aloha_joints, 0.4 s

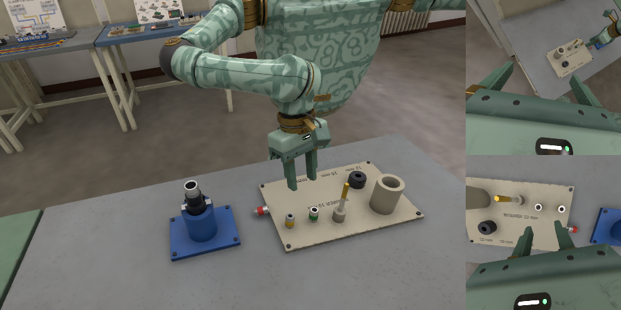R joints 86 41 -81 95 -134 97 -1, 552 -193 962, 19 9 -98, 42 -91 0, 42. L joints 80 59 -30 129 127 -115 -110, 437 225 1224, 56 -38 -73, -55 -84 2, 110. Torso joints 329. Base. Camera 943 -341 1363, -78 2 -62, 9 99 -9
[1.399, 1.035, -0.518, 2.258, 2.224, -2.013, -1.925, 1.00, 1.496, 0.717, -1.420, 1.655, -2.333, 1.694, -0.013, 0.38, 0.329, 0.000, 0.000, 0.000]

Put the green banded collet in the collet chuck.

[1.399, 1.036, -0.517, 2.258, 2.224, -2.013, -1.926, 1.00, 1.399, 0.683, -1.399, 1.720, -2.555, 1.616, 0.389, 0.38, 0.329, 0.000, 0.000, 0.000]
